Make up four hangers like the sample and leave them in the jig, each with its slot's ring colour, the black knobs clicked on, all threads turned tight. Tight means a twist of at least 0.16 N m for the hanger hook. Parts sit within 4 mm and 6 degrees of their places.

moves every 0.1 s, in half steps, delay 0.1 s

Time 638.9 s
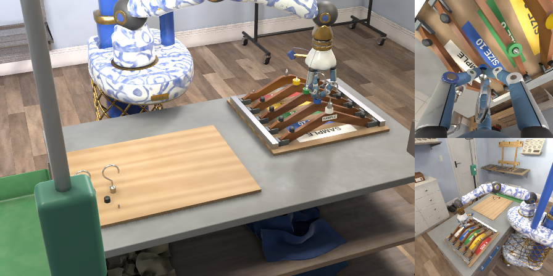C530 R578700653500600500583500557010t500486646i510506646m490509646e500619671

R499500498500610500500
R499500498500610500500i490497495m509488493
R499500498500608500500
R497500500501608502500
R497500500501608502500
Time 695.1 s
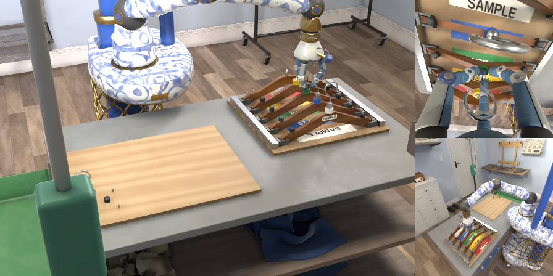C530 R572700670501600499400501501020t500482647i515509647m484509647e493617662

Rt500501499i496497500m501499499
R498500501500506500500i496497500
R500500500500516500500i496497500
R500500500500552500500i497499500e500498503
R500500500500590500500t500505499i496498498m505497498
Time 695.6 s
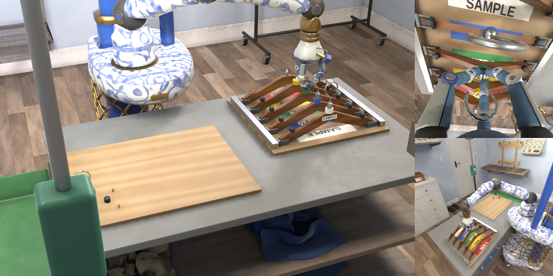C530 R572699670501600499400501505014t500484647i510506647m486509647e493616662

R500500500502606499500t500508497i493497495m510494495
R501500502502608499500t500510496i490495493m512492494
R500498500500608500500t500508496i489496493m510490494
R500500500500608500500m508489494
R500500500500608500500i489499495m507488495
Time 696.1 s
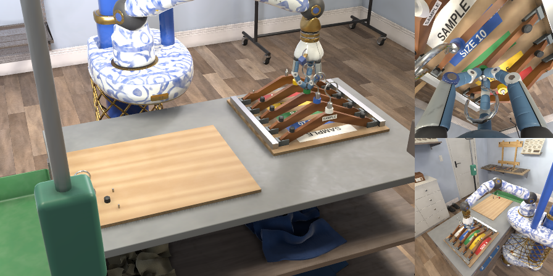C530 R572700670501600499447501585010t500486646i509503646m489510646e494613666

R500500500500608500500
R500498500500608500500i489500495m507488495
R500498500500608500500e503490516
R500500500500608500500
R500500500502608499500
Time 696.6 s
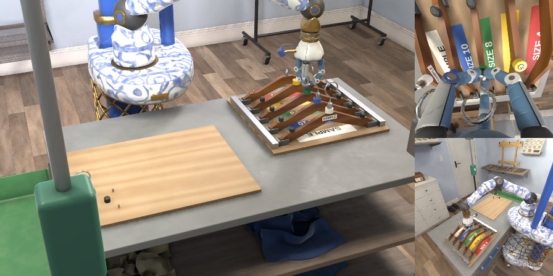C530 R572700670501600499547501588009t500486646i508504645m488509647e495609671

R498498501502608499500
R498498501500608500500i491499496m508488493
R500500500500608500500
R499502498500608500500
R497500500502608499500
